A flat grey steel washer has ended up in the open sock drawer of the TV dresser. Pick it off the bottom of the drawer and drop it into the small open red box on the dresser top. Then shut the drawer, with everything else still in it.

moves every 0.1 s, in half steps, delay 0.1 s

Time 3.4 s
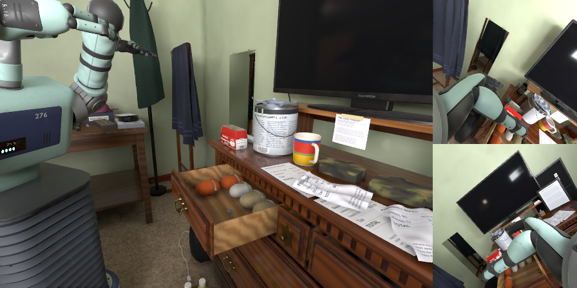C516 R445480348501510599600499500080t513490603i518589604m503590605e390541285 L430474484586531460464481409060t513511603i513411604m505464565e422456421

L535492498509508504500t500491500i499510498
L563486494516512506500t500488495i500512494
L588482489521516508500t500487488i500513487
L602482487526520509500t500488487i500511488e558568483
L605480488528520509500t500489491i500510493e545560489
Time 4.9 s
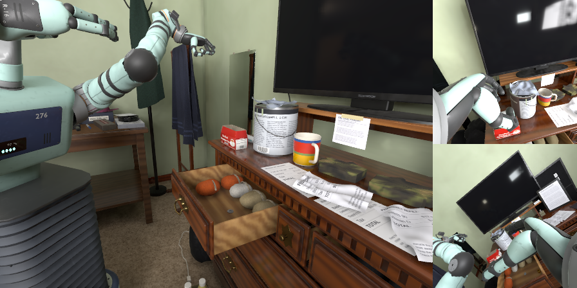C516 R446481348501510599600499499080t513490603i518589604m503590605e390541285 L490479467545578456421512440019t513484590i514439591m505464562e445489415

L530568454519528515500
L528572452518530513500
L524574453518530511500
L521578457517530510500
L517582460517532508500
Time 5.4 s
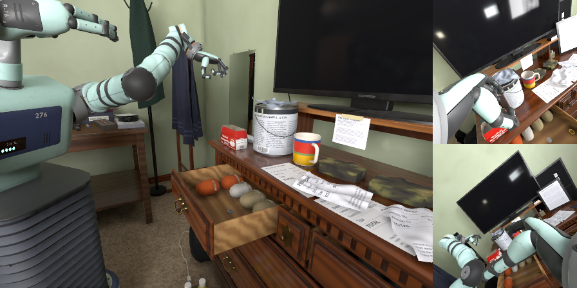C516 R446481348501510599600499500080t513490603i518589604m503590605e390541285 L499499454522590463406509467021t514484591i514437591m505464562e444502409

L516586462516534506500e493556481
L512588463516534504500e494562485
L507592467513534501500e499590498
L506594469512536499500e499614513
L504594470512536497500e495622524
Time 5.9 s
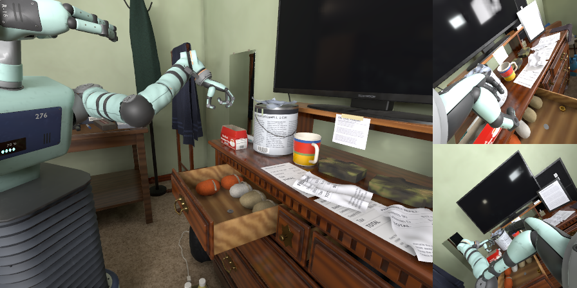C516 R445481348501510599600499499080t513490603i518589604m503590605e391541285 L503527442507596474400508503021t514484591i514437591m505464562e443520405

L502596470510536497500e487626535
L502596470510536497500e481624543
L502596470510536497500e474614547
L502596470510536497500e470600546
L500596471510536497500e465584544
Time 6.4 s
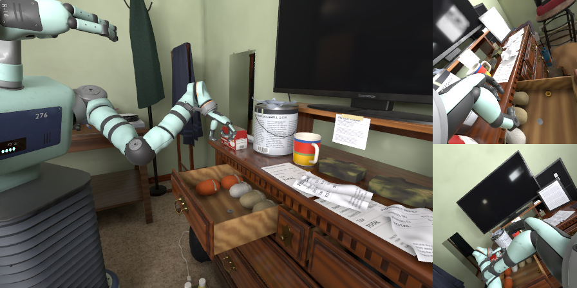C516 R446480348501510599600499499080t513490603i518589604m503590605e390541285 L504555433502599485408507538021t514484591i514437591m505464562e438553414

L499596469510536497500e466570539
L503598474508532498500e467558537
L507602481508526498500e471550537
L513602494506516498500e478540538
L517600508502506501500e487526527
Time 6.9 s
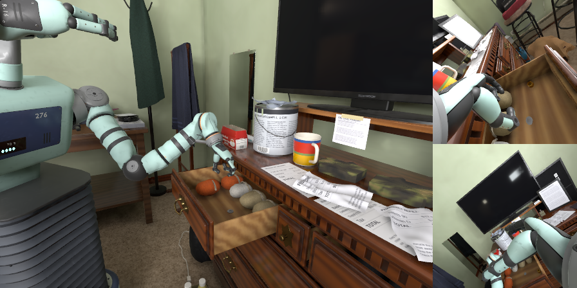C516 R445480348501510599600499500080t513490603i518589604m503590605e390541285 L506584427500600494423503564021t514484591i514437591m505464562e429572425

L518590518499498504500e495510512
L518576520499492504500e502500506
L516558518501490502500
L511544516500492500500
L507526510500496500500
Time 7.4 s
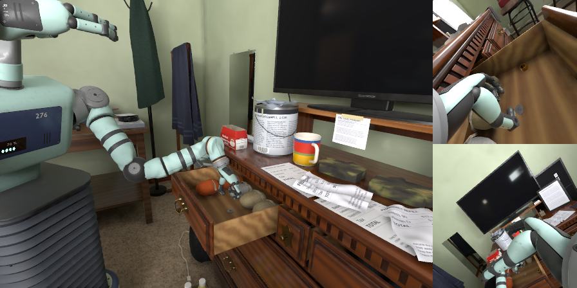C516 R446480348501510599600499499080t513490603i518589604m503590605e390541285 L510606431496600494421500561021t514484591i514437591m505464562e427576429

L504506505500498500500
hold
L498496501
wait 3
L497494503
L497492503
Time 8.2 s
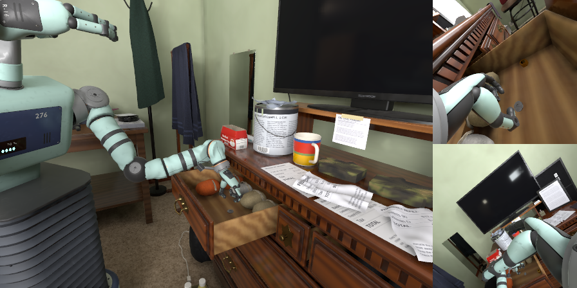C516 R446480348501510599600499500080t513490603i518589604m503590605e390541285 L511609432496600494420500560021t514484591i514437591m505464562e427576429

hold
hold
hold
Le507492490
Le511480474
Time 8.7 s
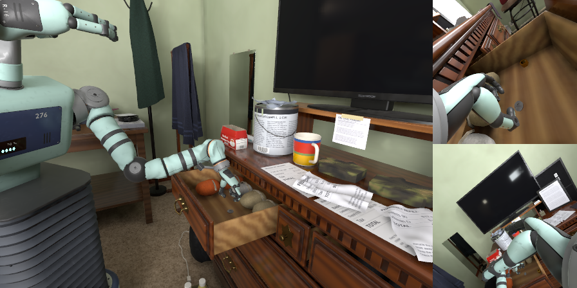C516 R446480348501510599600499500080t513490603i518589604m503590605e390541285 L511608432496600494420500560021t514484591i514437591m505464562e427576430

Le513472467
Le515468466
L498496499
hold
hold
